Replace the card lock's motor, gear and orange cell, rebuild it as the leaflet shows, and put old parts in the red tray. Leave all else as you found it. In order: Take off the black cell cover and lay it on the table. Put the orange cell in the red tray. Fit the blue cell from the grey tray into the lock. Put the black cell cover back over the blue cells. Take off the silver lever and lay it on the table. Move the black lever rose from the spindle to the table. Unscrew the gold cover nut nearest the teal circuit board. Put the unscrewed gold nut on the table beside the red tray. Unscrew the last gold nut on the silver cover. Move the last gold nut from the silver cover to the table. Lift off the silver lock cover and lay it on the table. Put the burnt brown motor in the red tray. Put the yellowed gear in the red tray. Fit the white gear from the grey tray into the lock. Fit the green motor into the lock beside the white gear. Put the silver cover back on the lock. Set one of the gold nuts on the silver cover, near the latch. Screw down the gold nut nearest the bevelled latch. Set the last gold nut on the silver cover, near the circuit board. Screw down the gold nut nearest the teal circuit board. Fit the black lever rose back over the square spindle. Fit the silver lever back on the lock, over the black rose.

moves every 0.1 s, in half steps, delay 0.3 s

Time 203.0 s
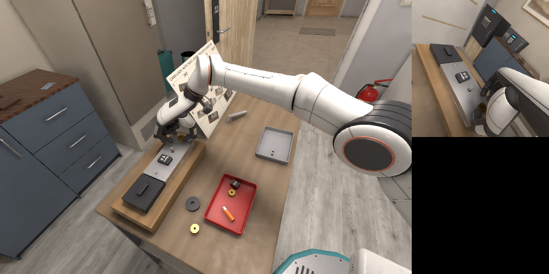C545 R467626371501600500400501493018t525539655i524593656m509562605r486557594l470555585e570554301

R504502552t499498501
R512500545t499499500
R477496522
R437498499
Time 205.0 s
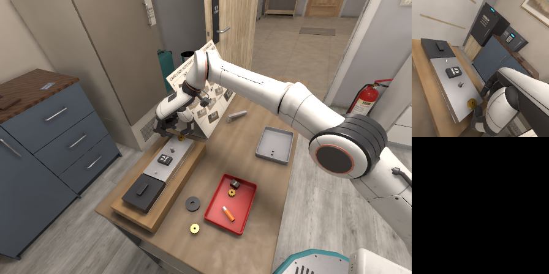C545 R465626380501600500400501493016t522540655i524593656m509562605r486557594l470555585e565566308

R503500465t504505499
R530498491t502508498
R529496522t500503499
R510498537t499500500
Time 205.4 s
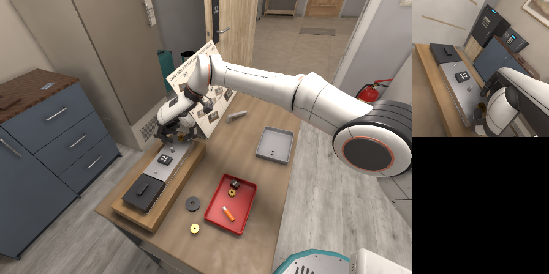C545 R466626371500600500400500493020t525536656i524593656m509562605r486557594l470555585e568556301

R501500528
hold
hold
hold
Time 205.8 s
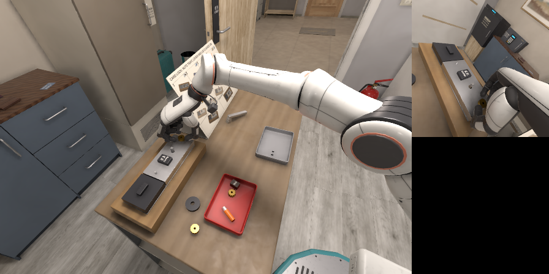C545 R470626376501600500400501493015t525541654i524593656m509562605r486557594l470555585e569559304

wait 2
Rt500505500i501495500
hold
Ri501495500
Rt499497500i500495500
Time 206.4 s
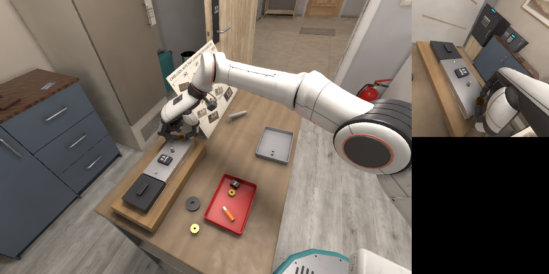C545 R470626376501600500400501493014t525542655i525592656m509562605r486557594l470555585e569559304

Ri500495500
Rt500502498i500496498m500500499r500501499l501500499
R503500499t502511496i502491495m500500496r500501496l501501496
Rt502517493i503485491m500499495r500500496
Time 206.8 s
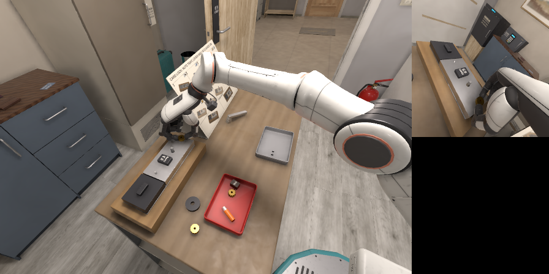C545 R470626376501600500400501493011t524542655i525586657m509562605r486557594l470555585e569559304

Rt502516494i503485492m500500495r500500496l501501496
Rt502517494i503483492m500500495r500500496l501501497
R503498499500510500500t502514495i503484493m500500496r500500496l501501497
R503498499500524500500t501509497i502488495m500500496r500501496l500501497
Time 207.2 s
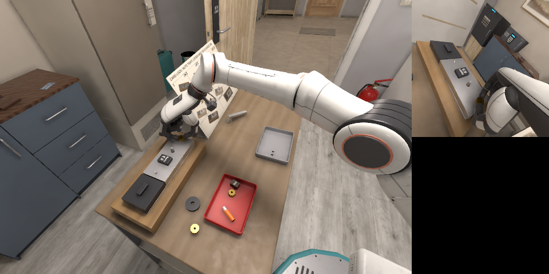C545 R470626376501600500400501493006t525546653i525586656m509561600r486557589l470557581e569559304

R504498497502534501500t500506498i501492496m500500496r500501496l500500497
R504498497502538501500t500508497i501490495m500500496r499501496l500501497
R502498496502538501500t501510496i502488494m500500496r499501496l500501497
R501500498502536501500t502512495i503486493m500501496l500501497
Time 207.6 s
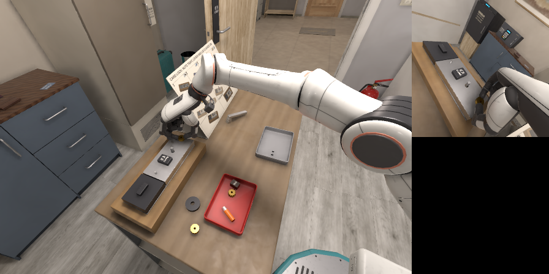C545 R470626376501600500400501508006t525546654i525586657m509562595r486558584l470558576e571554301

R501498498502536501500t502514494i503485492r500502498l500501498
R504498497500536500500t502515493i503483491m500502498
R502500496501536498500t502516493i503482490r500502499
R502500496503536499500r499502499
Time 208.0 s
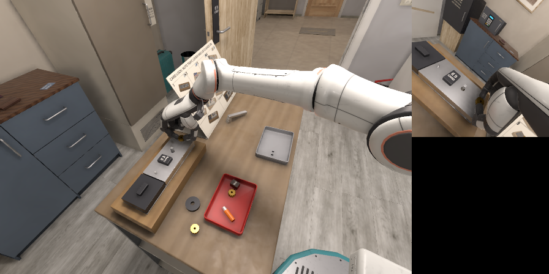C545 R470626376500600500407500536006t524546654i526586657m509563590r486559580l469559573e573547294

R502500496503538499500
R502500496501538498500
R502500496501536498500
R502500496503536499500
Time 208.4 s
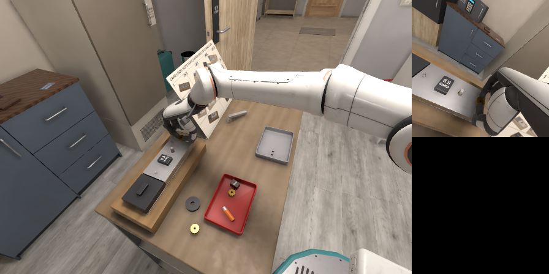C545 R470626376500600500422500563007t524546654i525586657m509564589r485561579l469560573e574544290

R502498496502534501500
R500498496500530500500
R499498497501524498500
R499498497501518498500
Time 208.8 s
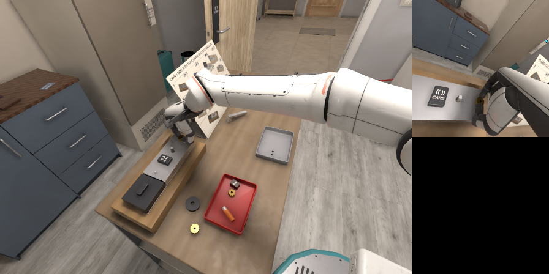C545 R471626376499600500439500579007t524546654i525586657m509564589r485561579l469560572e573543286

R499498497501510498500
hold
hold
Rt502512496i503487494
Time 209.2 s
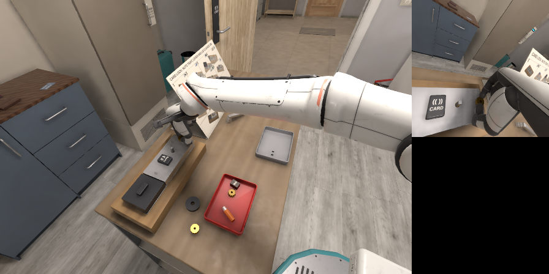C545 R471626376500600500451500587007t524546654i525585657m509564589r485561579l469560572e571543285

Rt501503499i501496499
Rt500499500i500501500
Rt500498500
Rt500498500i499502500
Rt500498500i499502500
R503498499502502501500t500495500i499506499m500499503r500499502l500499502
Rm500499508r501496505l501497504
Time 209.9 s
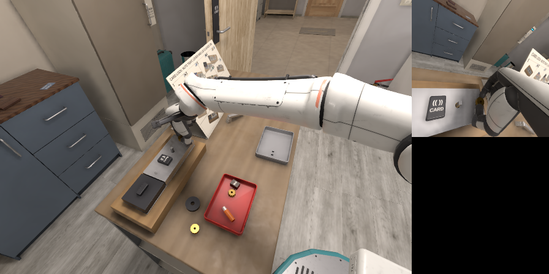C545 R470626376500600500451500587010t524544654i525587657m509564589r485561579l469560572e571544285

R503498499500500500500t501498501m500499508r500497509l501497508
Rm500500509r500499505l501499505
R502498501500496500500m500500508r500500503l500499503
R503498499500482500500m499499507r500500503l500500502
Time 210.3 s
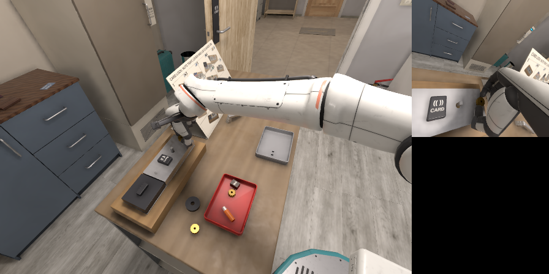C545 R470626376500600501451499587017t524540654i524593656m509563594r486558583l469557576e571543285

R503498499500470500500
R502496501499464502500r500500503l501500502
R500496500499462502500m500500501r500500503l501500502
R502498501499462502500r500500503l501500502
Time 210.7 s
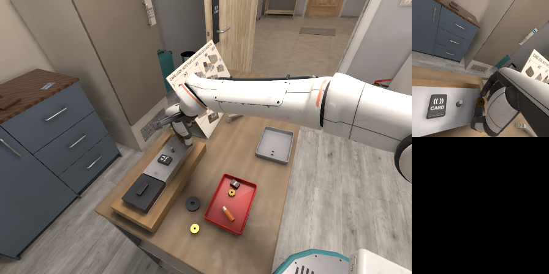C545 R471626376501600501444500583016t525540655i524594656m509562604r486558589l469556581e572543286

R500498500499464502500l500500502
R502498501499464502500l500499502
R502498501499462502500
R502498501499462502500
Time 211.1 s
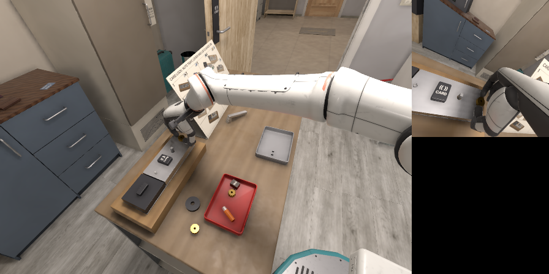C545 R470626376501600501423500563016t525540655i524594656m509561605r486558593l470556583e573544289

R500498500497464501500l501500500
R500498500497464501500
R500498500497462501500
R501498498499462502500
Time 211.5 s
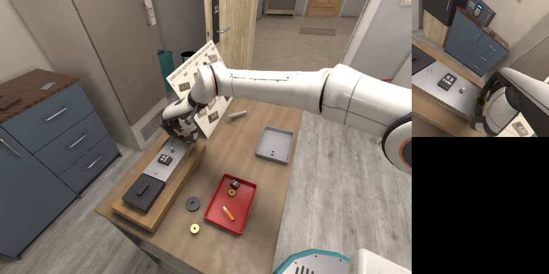C545 R470626376501600501408500539016t525540655i524594656m509561605r486558593l469555585e573547294

R503500499499464502500
R503500499497464501500
R500500500497466501500
R500498500497480501500
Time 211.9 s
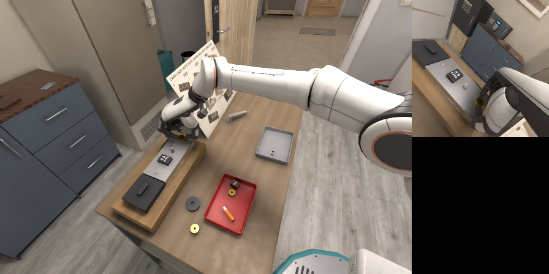C545 R470626376501600502401500512016t525540655i524594656m509561605r486558593l470555585e571553300

R503498499
hold
hold
hold
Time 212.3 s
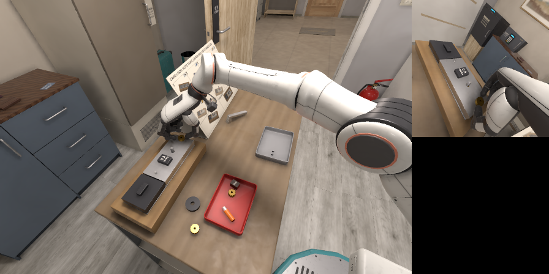C545 R470626376500600501400500492016t525540655i524594656m509561605r486558593l470555585e569558304

hold
Rt500505500i501495501
hold
Ri501495500
Rt499497500i500494500
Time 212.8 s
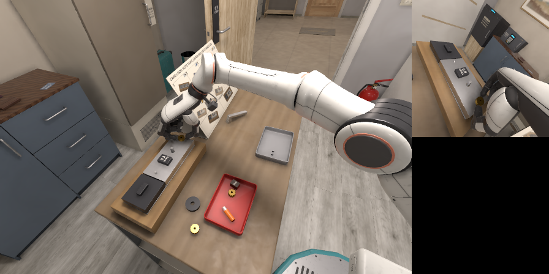C545 R470626376500600500400500493015t525541655i524593656m509561605r486558593l470555585e569559304

Ri500494499
Rt500501498i500496498
Rt501510496i502491495m500500496r500500497l500501497
Rt502517493i503485491m500500495r500500496l501500496
Rt502516493i503484491r500500496l501501496
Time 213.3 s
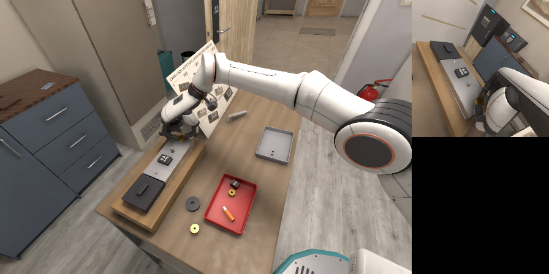C545 R470626376500600500400500493012t524541655i525587657m509561605r486558593l470555585e569559304

Rt501512496i502487494m500500495r500500496l501501496
R501496498500510500500t501508498i501491497r500500496l501501496
R502496496500524500500t501506498i501492497m500500496r500501496
R504496497502534501500t502507497i502491496m500500496r500501496l500501497
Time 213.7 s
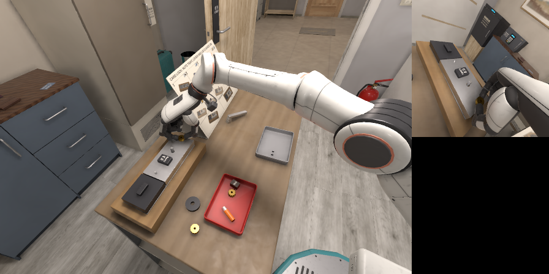C545 R470626376500600500400500493007t524546653i525586656m509561600r486558589l470556581e569559304

R503498499502536501500t502509496i502489495m500500496r500501496l500501497
R503498499502536501500t502511496i502488494m500500496r499501496l500501497
R504496497502536501500t503513495i503486493m500501496r499501497l500501497
R504496497502536501500t503515494i503485492r499501497
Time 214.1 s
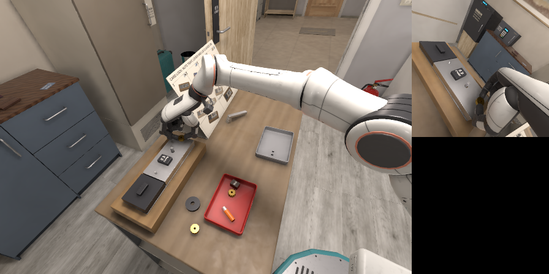C545 R470626376500600500401500512007t523546654i525586656m509562594r486558584l470558576e571552299

R504498497500538500500t503517493i503483491m500502498r500502498l500501498
R502498496501538498500
R502498496503536499500t504518493i504482491r500502499
R504498497503536499500
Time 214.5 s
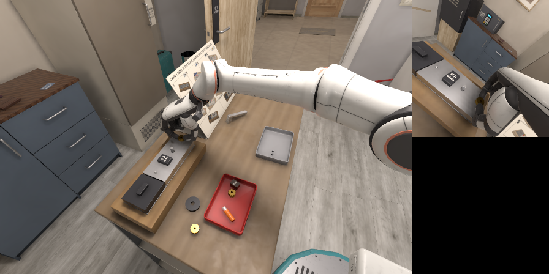C545 R470626376500600500408500539007t523546654i526585656m509563590r486559580l469559573e573546293

R502498496503536499500
R500498496503536499500
R500498496501536498500
R500498496500534500500
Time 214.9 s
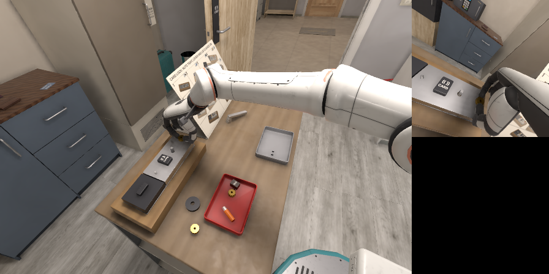C545 R471626376500600500425500566007t523547654i529585657m509564589r486561579l469559572e574544289

R500498496503530499500
R499498497503524499500
R499498497501516498500
R499498497501510498500
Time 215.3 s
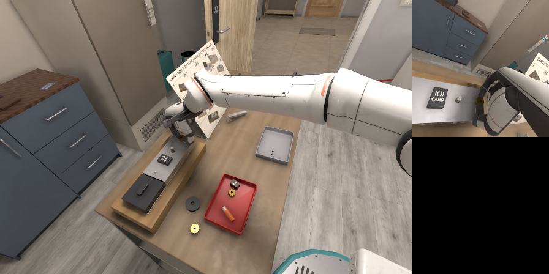C545 R471626376499600500442500581006t523547654i529585657m509564589r486561579l469559572e572543286

hold
Rt506517492i500482490
hold
Rt506517493
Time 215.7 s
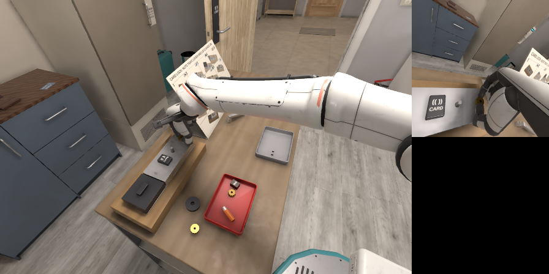C545 R471626376500600501451499587006t522547654i529585657m509564589r486561579l469559572e571543285

Rt502508497i502491496
Rt499500500i501500500
Rt499499500i501501500
Rt499499500i501501500
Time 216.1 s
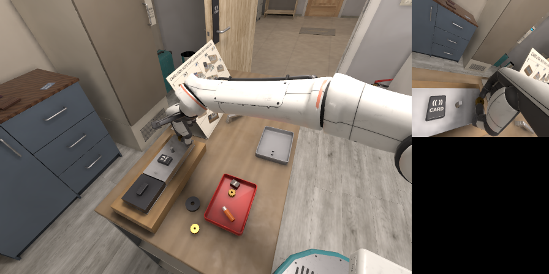C545 R471626376500600501451500587007t524546654i525585657m509564589r486561579l469559572e571543285

Rt500498500i501502500
Rt500497500i501503500
Rt501494500i500506499m500499506r500499502l500499502
Rt501496500i498505499m500497510r500497509l501497507
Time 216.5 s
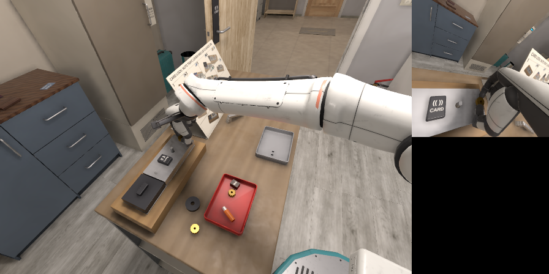C545 R470626376500600501451499587010t522544654i527587657m509564589r486561579l469559572e571543285

Rt502499500i498503499m500497511r500498507l501498505
Rt501501500i498500500m500500509r500499504l501498508
R503498499500490500500m500501506r500497505
R501498498500476500500r500497505l501499506
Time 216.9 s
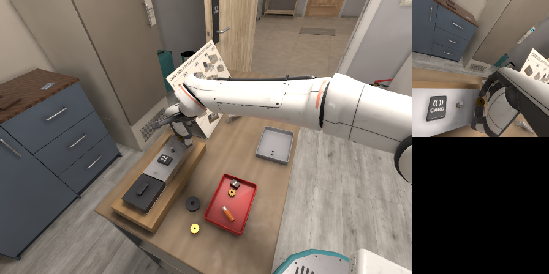C545 R470626376500600501451499587017t524539654i525593656m509561599r486558586l469557577e571543285

R502498501500466500500l500500503
R502498501499462502500m500500501r500501502
R502496501499462502500r500501502l500500501
R502496501499462502500
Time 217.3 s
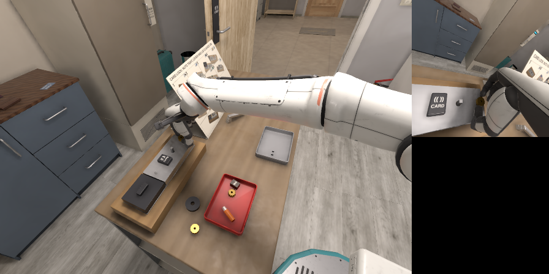C545 R470626376501600501438500579016t524540654i525593657m509562605r486556591l470556584e572543286

R502498501499464502500
R502498501499464502500r500501501
R500498500497462501500
R500498500497462501500
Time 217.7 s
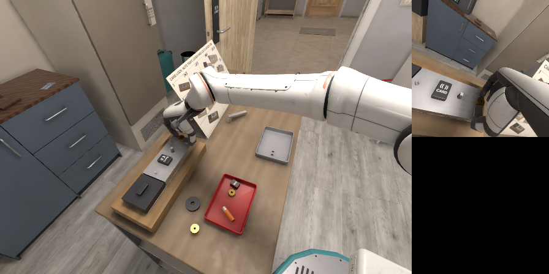C545 R470626376501600501421500561016t524540654i525593657m509561605r486556593l469556585e573544289

R500500500499464502500
R503498499499464502500
R501498498497462501500
R502498501497464501500
